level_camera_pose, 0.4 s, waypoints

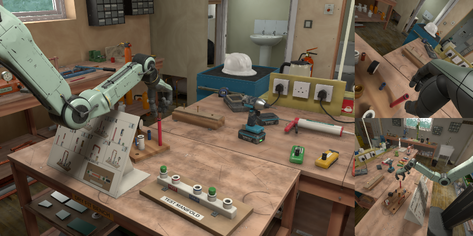R -88 467 1262, 0 100 -1, 48 1 88, 35, tips 19 29 148, 30 84 150, 8 84 150, -13 48 80. Base. Camera 1516, -1 37 93, 100 2 0
R478617566500600499548501588035t500500500i500500500m500500500r500500500 B500500500

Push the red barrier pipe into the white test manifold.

R478618566500600500548500588036
